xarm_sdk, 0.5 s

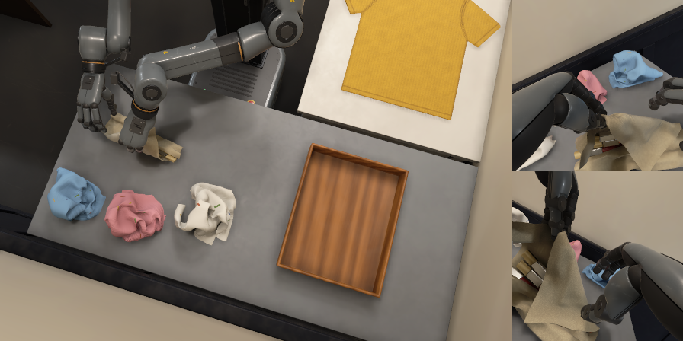R 559 -185 105, 45 24 -86, 89 1 46, 57, tips 17 10 123, 27 84 124, 6 84 124, -16 84 121. L 600 -76 149, 1 -29 -96, -100 -1 -1, 0, tips 16 -40 125, 24 -54 126, 6 -52 127, -13 -47 121. Base. Camera 783 347 1165, -19 -6 -98, -30 95 0
right.set_servo_cartesian([559.3, -184.9, 104.9, 151.8, -12.1, 96.9])
right.set_gripper_position(507)
right.move_thumb(17.1, 9.9, 123.4)
right.move_index(26.9, 83.6, 124.4)
right.move_middle(5.6, 83.7, 124.4)
right.move_ring(-15.9, 83.9, 121.2)
left.set_servo_cartesian([600.3, -75.7, 149.4, -179.6, -16.8, -89.3])
left.set_gripper_position(0)
left.move_thumb(16.5, -40.4, 124.8)
left.move_index(24.1, -54.3, 125.8)
left.move_middle(5.6, -51.9, 126.6)
left.move_ring(-12.6, -47.3, 120.7)
base.move(0.0, 0.0, 0.0)

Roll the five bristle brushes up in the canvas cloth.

right.set_servo_cartesian([559.2, -184.9, 104.9, 151.8, -12.1, 96.9])
right.set_gripper_position(510)
right.move_thumb(17.0, 9.7, 123.4)
right.move_index(27.3, 83.8, 124.4)
right.move_ring(-16.3, 84.1, 121.2)
left.set_servo_cartesian([599.2, -76.8, 128.0, -179.6, -16.1, -89.3])
left.move_thumb(18.9, -61.0, 117.2)
left.move_index(23.0, -41.7, 120.7)
left.move_middle(5.6, -43.2, 122.2)
left.move_ring(-12.6, -48.1, 120.9)
base.move(0.2, 0.0, 0.0)
